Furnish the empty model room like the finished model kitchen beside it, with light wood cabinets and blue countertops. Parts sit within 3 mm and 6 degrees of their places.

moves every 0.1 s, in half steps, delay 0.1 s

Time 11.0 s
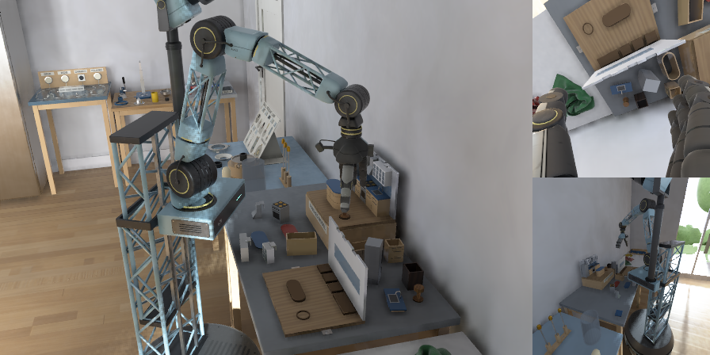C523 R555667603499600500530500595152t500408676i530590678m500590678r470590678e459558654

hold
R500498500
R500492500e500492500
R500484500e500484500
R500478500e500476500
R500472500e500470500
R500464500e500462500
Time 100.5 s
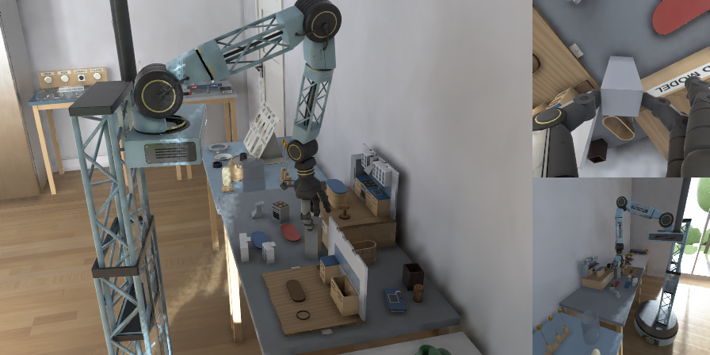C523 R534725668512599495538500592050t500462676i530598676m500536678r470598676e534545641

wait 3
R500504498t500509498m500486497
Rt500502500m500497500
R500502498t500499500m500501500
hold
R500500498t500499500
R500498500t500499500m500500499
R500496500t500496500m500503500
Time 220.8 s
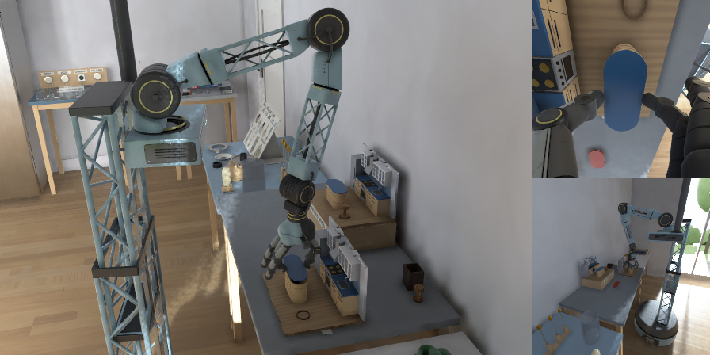C523 R514733609498600508402499480054t500464676i530598675m500541678r470598675e539551622

R500504498
R502508498
R500510498
R498510498
R499508496498500500500
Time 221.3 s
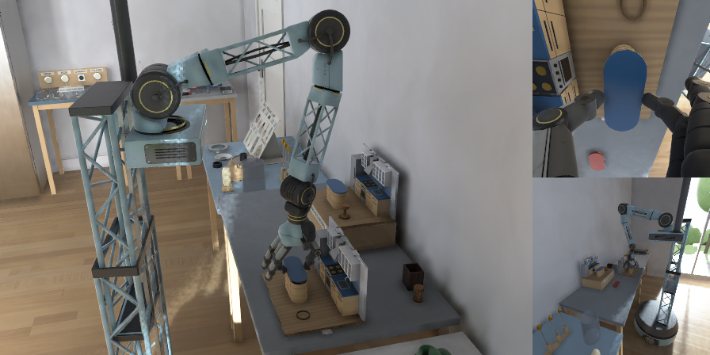C523 R514734608497600507402498481054t500464676i530598675m500541678r470598675e540553622

R499508496496500499500
R500506498494500499500
R500506500494500499500
R500506502493500497500
R500506502491500498500
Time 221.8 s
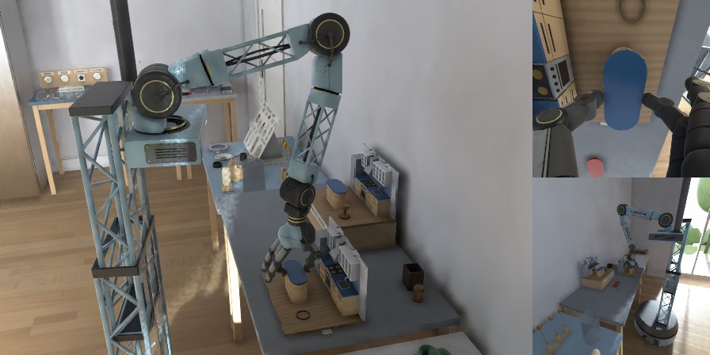C523 R514736608497600503402498481054t500464676i530598675m500541678r470598675e540556630

R499506504
R498506502
R498504498498500500500
hold
hold
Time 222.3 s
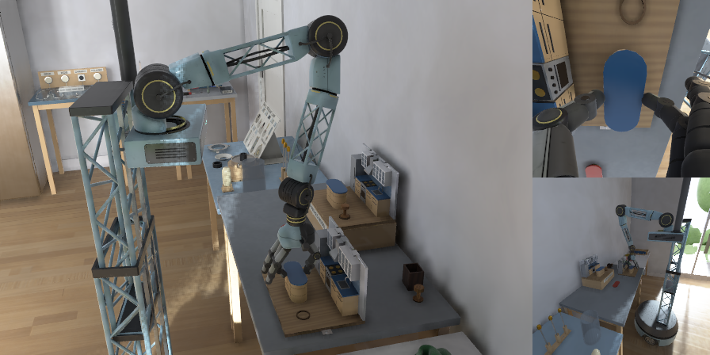C523 R514738608498600499402498481054t500464676i530598675m500541678r470598675e540558636

hold
hold
R500500500t500504499m500494499
Rt500501500m500499500
R500498500t500499500m500501500
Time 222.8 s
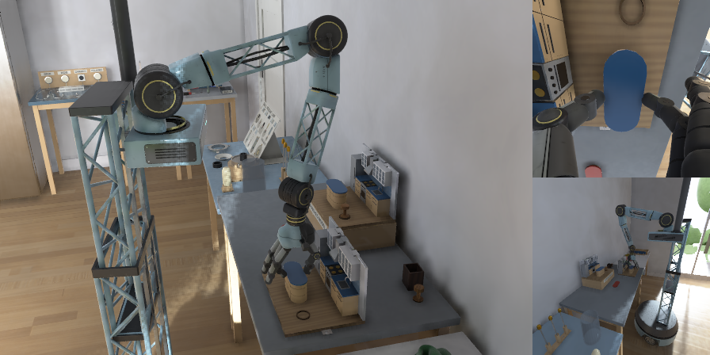C523 R514738608498600499402498481054t500463676i530598675m500541678r470598675e539558637

hold
R500496500t500499500m500501500
Rt500499500
Rt500494500i500502499m500505500r500502499
R500498500t500488500i500514492m500508500r500514492
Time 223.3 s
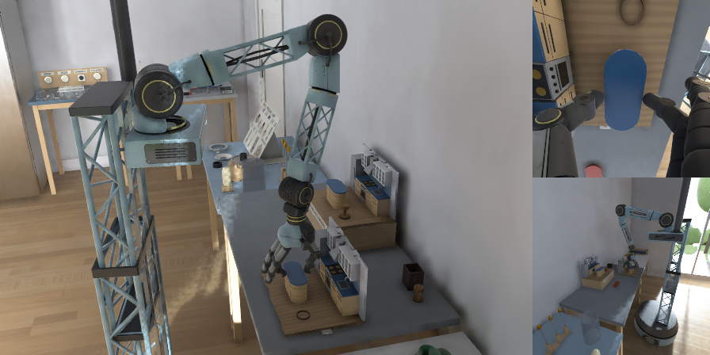C523 R514737608498600499402498481058t500462676i530598675m500543678r470598675e539558637

Rt500488500i500519487r500520487
Ri500518488m500504500r500518488
Ri500514489m500501500r500513490
Ri500509493m500498500r500508493
R500498500t500502500i500505495r500506495
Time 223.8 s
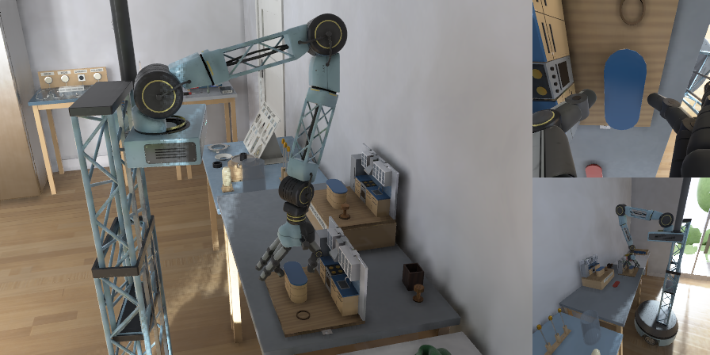C523 R514737608498600499402498481077t500450676i530620661m500550678r470619662e539557637

R498484500t500506500m500495500
R500466498t500509500i500503497m500492500
R502444498t500512500m500490500
R508428499502500500500t500511500m500489500
R526414497504504501500t500505500m500495500e467394445
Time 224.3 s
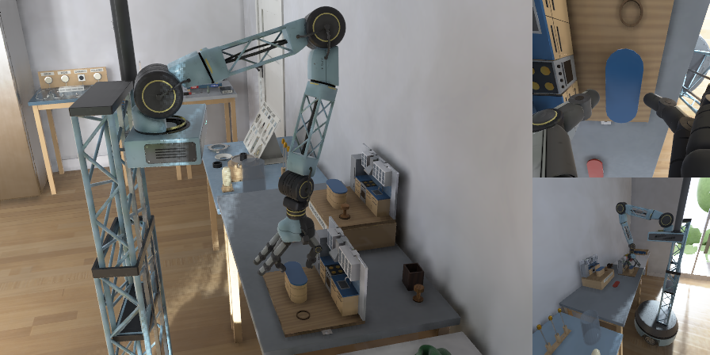C523 R514730608498600499402498481062t500457676i530621660m500543678r470623658e537550636

R546410494506506501500t500504500m500495500e461388420
R547430489506506501500i500503497e466410415
R537454491504506501500t500505499i500501499m500493498r500499501e475442419
R529470495504506501500t500501500i500503497m500498500r500501499e481462420
R530472497504504501500t500502500m500497500e480466414
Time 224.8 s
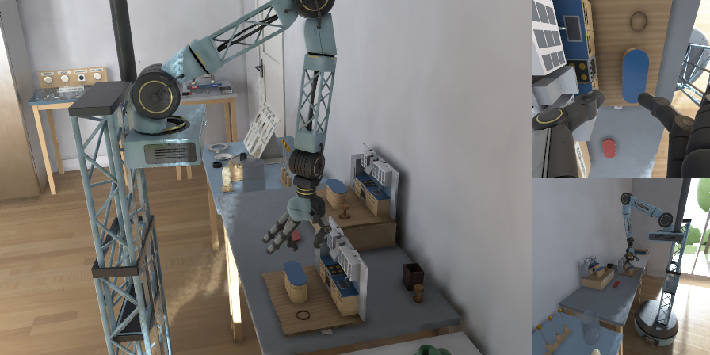C523 R524711607498600503401498486045t500465676i530620661m500533677r470623659e528526616

R529472495504504501500t500499501i500505496m500501501e476470401
R527474493504504501500i500503497r500502498
R525476493504504499500t500499500i500505496
R525480493504504499500i500502498
R524482498504502499500r500503497
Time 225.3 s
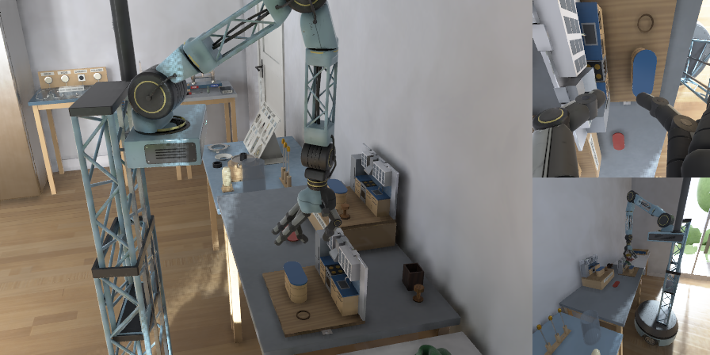C523 R530705606497600506401498489045t500465676i530623658m500533678r470623659e523520595

R524480496504502499500
R524480496506504499500
R524480496
R526480495504504501500
R538474495506506501500
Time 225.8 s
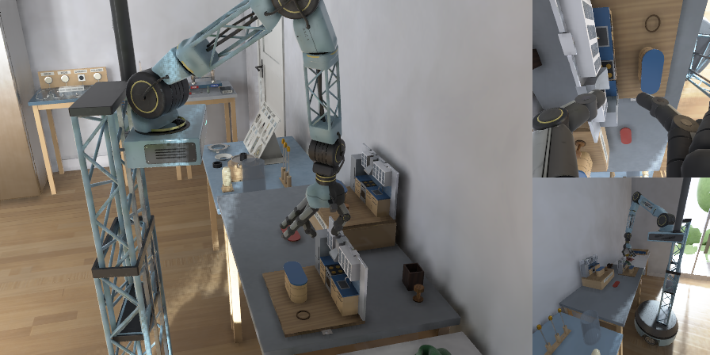C523 R536700605498600509400499492045t500464676i530624657m500533678r470622659e515520573

R553468490508508501500
R565462486510510498500
R579462485512512500500
R595464486514514499500
R609478484514516499500
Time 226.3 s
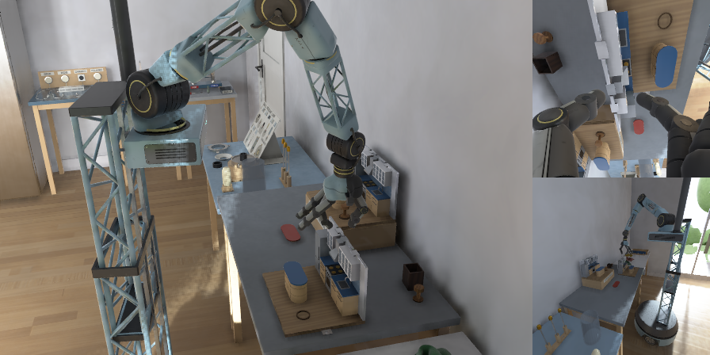C523 R551691603498599515400499499045t500464676i530624657m500533678r470622659e506524552

R612494481514516497500
R610514482516516497500
R609530482515516495500
R603546483513516495500
R599556484511514496500
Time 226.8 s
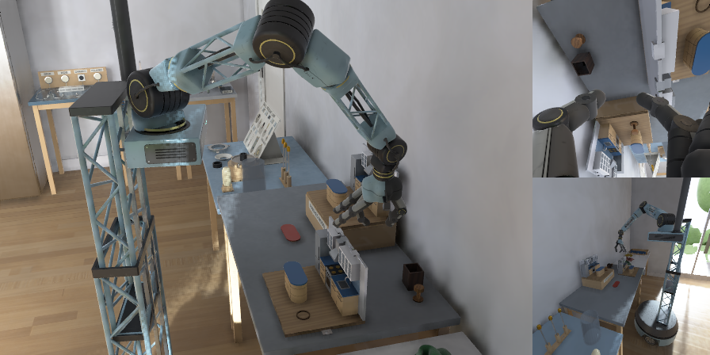C523 R579691598502596528401498513045t500464676i530624657m500533678r470622659e506543538

R593566487511514494500
R589572488511514494500
R583580487511514494500
R577586488509512494500
R561598491505510495500
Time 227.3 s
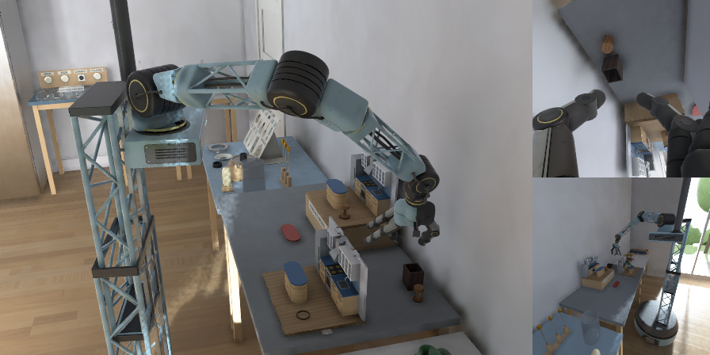C523 R603707595508592538403498525045t500464676i530624657m500533678r470622659e513571535

R544604496503508495500
R522598500
R508584501
R500564500
R498546502
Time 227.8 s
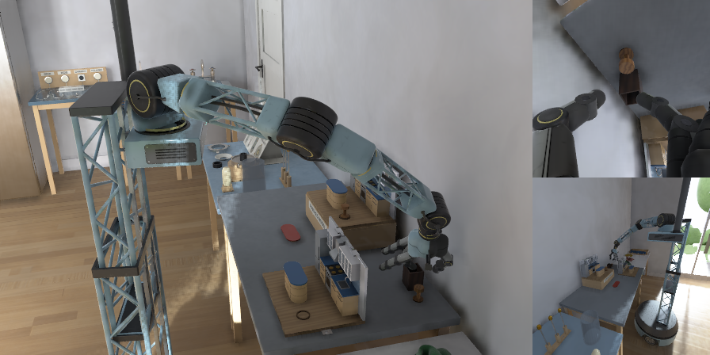C523 R613731593512591541404499530045t500464676i530624657m500533678r470622659e518596539

R498524502
hold
hold
hold
R495516505
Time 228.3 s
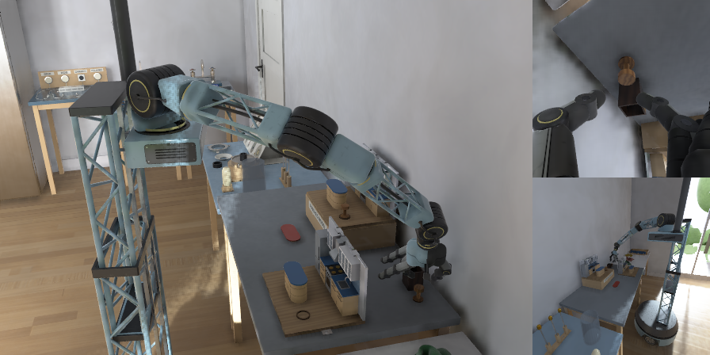C523 R612737593512591540405500530045t500464676i530624657m500533678r470622659e518600540

R489532508
R489546508502500500500
R492546503
R496542501500500500500
R498532500
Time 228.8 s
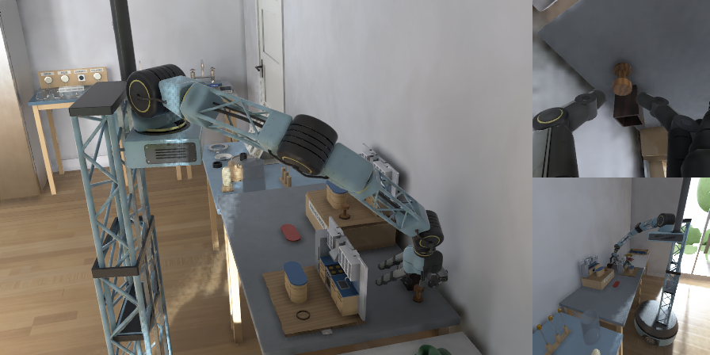C523 R611745595512590541404500530045t500464676i530624657m500533678r470622659e518607541

hold
R500506500
hold
hold
Rt500502500m500498500r500502498
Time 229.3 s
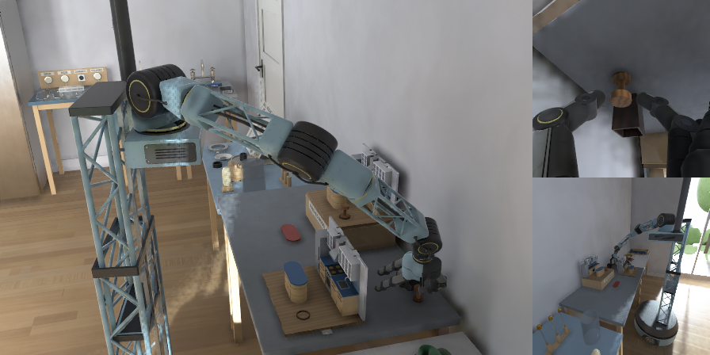C523 R611750595512591541404500530045t500464676i530624657m500533678r470622659e518610542

Rt500505500m500495500
hold
Rt500505500m500495500r500503497
Rt500505500m500495500
Rt500505500m500495500
Rt500505500m500495500
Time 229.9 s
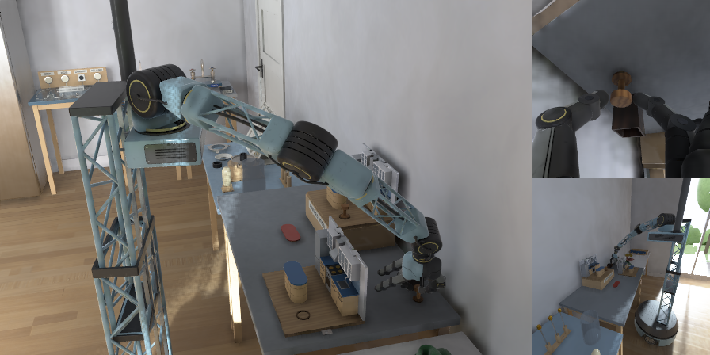C523 R611750595512591540404500530034t500470676i530624657m500527678r470621660e518610542

Rt500505500m500495500
Rt500502500m500497499
Rt500505498i500496503m500491497r500501499
Rt500508497i500493506m500486495r500497502
Rt500509497i500493506m500485495r500494505
Rt500510497i500492506m500484495r500493505
